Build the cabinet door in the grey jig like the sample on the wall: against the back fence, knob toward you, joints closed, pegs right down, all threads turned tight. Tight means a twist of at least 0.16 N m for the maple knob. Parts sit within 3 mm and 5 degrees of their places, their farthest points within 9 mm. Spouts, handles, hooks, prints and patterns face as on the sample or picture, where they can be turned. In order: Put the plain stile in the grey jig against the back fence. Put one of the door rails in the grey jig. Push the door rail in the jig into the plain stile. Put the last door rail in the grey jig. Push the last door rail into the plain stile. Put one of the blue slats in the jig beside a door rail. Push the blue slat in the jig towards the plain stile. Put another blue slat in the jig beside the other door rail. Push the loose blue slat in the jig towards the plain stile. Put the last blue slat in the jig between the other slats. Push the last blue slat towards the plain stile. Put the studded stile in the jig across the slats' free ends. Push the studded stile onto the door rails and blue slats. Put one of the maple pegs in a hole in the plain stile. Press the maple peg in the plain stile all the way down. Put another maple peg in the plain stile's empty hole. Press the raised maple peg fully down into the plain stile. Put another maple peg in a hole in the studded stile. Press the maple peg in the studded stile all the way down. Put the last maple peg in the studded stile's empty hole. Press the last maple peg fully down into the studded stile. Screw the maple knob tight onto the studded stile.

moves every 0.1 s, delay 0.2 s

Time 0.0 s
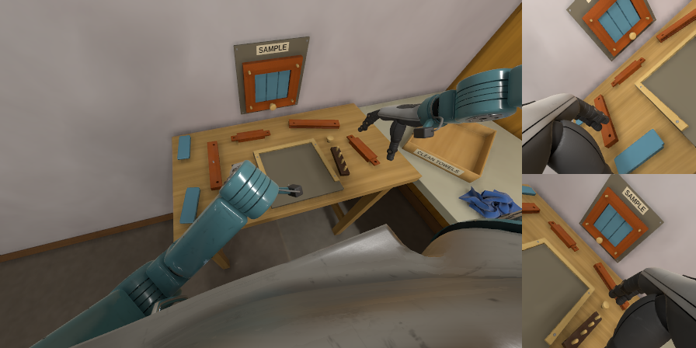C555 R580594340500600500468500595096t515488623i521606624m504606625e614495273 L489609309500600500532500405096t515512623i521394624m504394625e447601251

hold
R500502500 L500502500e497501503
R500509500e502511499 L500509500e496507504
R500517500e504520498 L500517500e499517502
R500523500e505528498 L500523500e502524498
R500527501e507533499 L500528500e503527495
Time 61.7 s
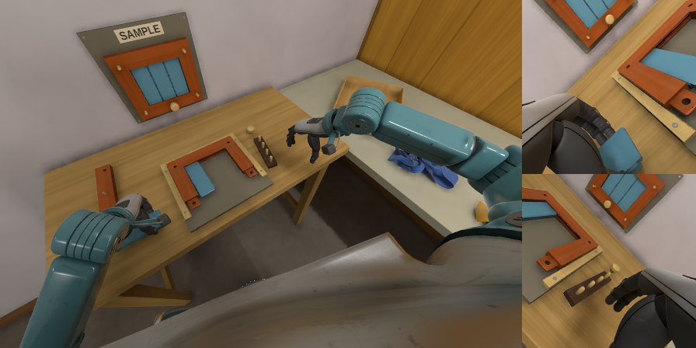C555 R530607343500600500437499578075t515502624i521591626m504592625e610567290 L427617295500600501548501412046t515486625i521425625m504424625e409605216

L526498513500519500500
L526500513500519499500
L526500513500519499500
L526499513500519500500
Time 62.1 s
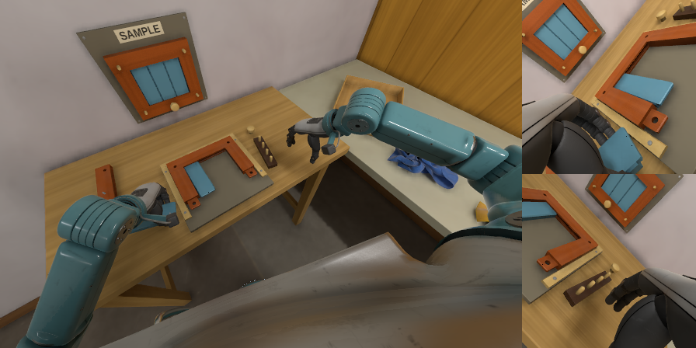C555 R530607343500600500437499578075t515502624i521591625m504592625e610567290 L438616300499600500522500402046t515486625i521425625m504424625e410604223

L526500513500519500500t502464490
L525500513500518499500
L525500513501518499500
L526500513501519500500
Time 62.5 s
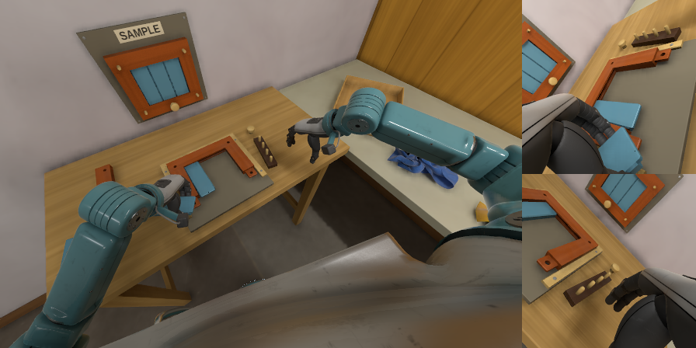C555 R530607343500600500437499578075t515502624i521591625m504592625e610567290 L450616306500600500491500400046t515485624i521425625m504424625e411603230

L526500513500519500500
L526500513500519500500
L526499513500518499500
L525499512500518500500
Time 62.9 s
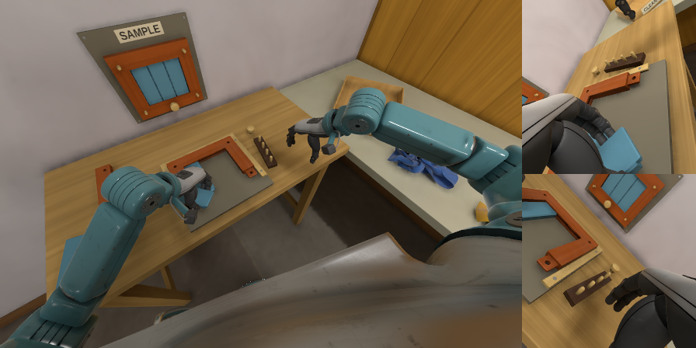C555 R530607343500600500437499578075t515502624i521591625m504592625e610567290 L460616311499600500466500406046t515485624i521425625m504424625e413601238

L525499512500519500500
L526500513500519499500
L526500513500519499500e502487524
L526500513501518500500e499482526
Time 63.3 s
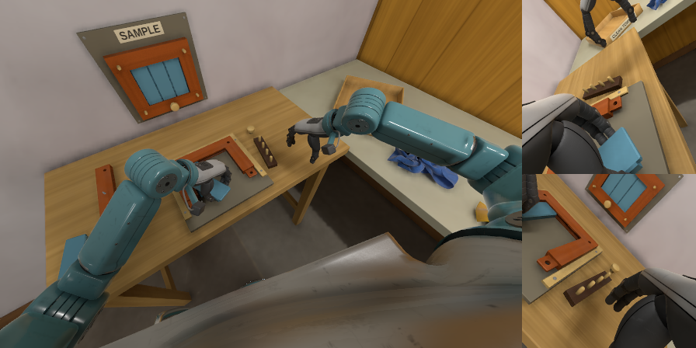C555 R530607343500600500437499578075t515502624i521591625m504592625e610567290 L472616316500600500441500419046t515485624i521425625m504424625e416598247

L525500513501518500500
L524502512500517500500
L521506510500515499500
L513513507500510500500
